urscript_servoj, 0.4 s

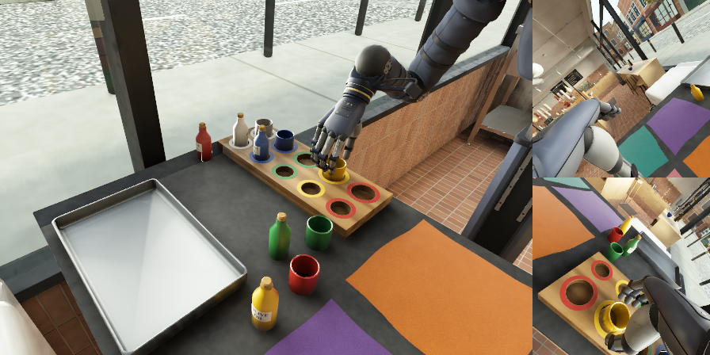R joints -13 22 11 129 28 -80 -2, 405 -300 67, 0 0 -100, 99 15 0, 60, tips 15 9 124, 21 84 126, 4 84 125, -13 85 121, -28 87 109. L joints 29 16 -3 137 22 -100 11, 509 191 322, 41 -9 -91, -89 19 -42, 96, tips 15 12 123, 21 -106 124, 4 -106 125, -13 -107 122, -28 -104 102. Torso joints 788. Base. Camera 948 45 479, -55 -58 -60, -75 66 4
servoj([-0.2282, 0.3845, 0.1942, 2.2538, 0.4907, -1.3951, -0.0364]) # right
rq_move(96) # right
set_thumb([0.015, 0.009, 0.124]) # right
set_index([0.021, 0.084, 0.126]) # right
set_middle([0.004, 0.084, 0.125]) # right
set_ring([-0.013, 0.085, 0.121]) # right
set_little([-0.028, 0.087, 0.109]) # right
servoj([0.5001, 0.2784, -0.0597, 2.3977, 0.3905, -1.7429, 0.1849]) # left
rq_move(0) # left
set_thumb([0.015, 0.012, 0.123]) # left
set_index([0.021, -0.106, 0.124]) # left
set_middle([0.004, -0.106, 0.125]) # left
set_ring([-0.013, -0.107, 0.122]) # left
set_little([-0.028, -0.104, 0.102]) # left
set_torso([0.788])
set_base([0.000, 0.000, 0.0000])

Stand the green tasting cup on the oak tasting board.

servoj([-0.1418, 0.4293, 0.2124, 2.3329, 0.5395, -1.5499, 0.0274]) # right
rq_move(95) # right
set_middle([0.004, 0.085, 0.125]) # right
set_ring([-0.013, 0.084, 0.121]) # right
set_little([-0.027, 0.086, 0.109]) # right
